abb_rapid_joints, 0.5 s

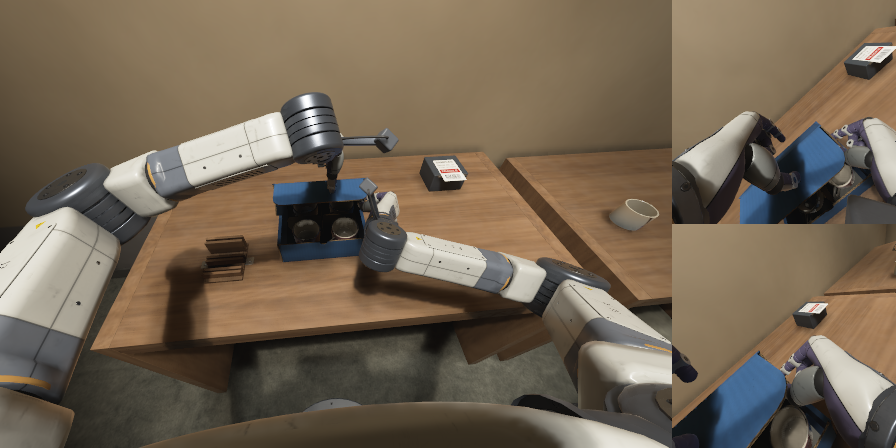R joints 45 37 -69 123 -10 -94 150, 572 -125 941, 76 40 -51, 47 -88 1, 0, tips 9 38 123, 16 56 127, 6 45 63, -10 43 56, -22 42 51. L joints 82 16 -74 105 42 -92 71, 557 -48 1035, 14 -3 -99, -97 18 -15, 34, tips 15 -13 124, 15 -80 125, 7 -44 74, -10 -40 66, -22 -39 60. Torso joints 670. Base. Camera 127 -8 1378, 65 -7 -76, -10 -99 0
T_ROB_R: MoveAbsJ [45.0,37.4,-68.5,123.4,-10.5,-93.7,149.9], vmax, fine, tool0;
T_ROB_R: g_MoveTo 0.0;
T_ROB_R: Set_thumb [9.5,38.3,123.0];
T_ROB_R: Set_index [16.0,55.6,126.6];
T_ROB_R: Set_middle [6.3,44.8,62.9];
T_ROB_R: Set_ring [-10.3,43.2,56.0];
T_ROB_R: Set_little [-22.0,42.0,50.5];
T_ROB_L: MoveAbsJ [82.3,16.0,-74.3,105.5,42.3,-91.7,70.5], vmax, fine, tool0;
T_ROB_L: g_MoveTo 33.5;
T_ROB_L: Set_thumb [14.9,-13.4,124.3];
T_ROB_L: Set_index [14.8,-80.1,125.0];
T_ROB_L: Set_middle [6.7,-43.7,74.3];
T_ROB_L: Set_ring [-9.8,-40.5,66.2];
T_ROB_L: Set_little [-21.6,-38.6,59.7];
Set_torso [669.7];
Set_base [0.0,0.0,0.0];

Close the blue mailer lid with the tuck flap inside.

T_ROB_R: MoveAbsJ [44.9,37.6,-68.5,123.5,-9.8,-93.2,149.5], vmax, fine, tool0;
T_ROB_R: Set_thumb [9.8,34.9,123.4];
T_ROB_R: Set_index [15.8,58.7,126.8];
T_ROB_R: Set_middle [6.3,44.3,63.0];
T_ROB_R: Set_ring [-10.4,43.4,56.0];
T_ROB_R: Set_little [-21.6,42.0,50.4];
T_ROB_L: MoveAbsJ [81.3,16.7,-75.3,107.3,39.8,-91.5,72.0], vmax, fine, tool0;
T_ROB_L: g_MoveTo 33.4;
T_ROB_L: Set_thumb [14.7,-13.8,124.5];
T_ROB_L: Set_index [14.7,-79.9,125.0];
T_ROB_L: Set_middle [6.7,-43.7,74.4];
T_ROB_L: Set_ring [-9.8,-39.8,65.5];
T_ROB_L: Set_little [-21.1,-38.6,59.0];
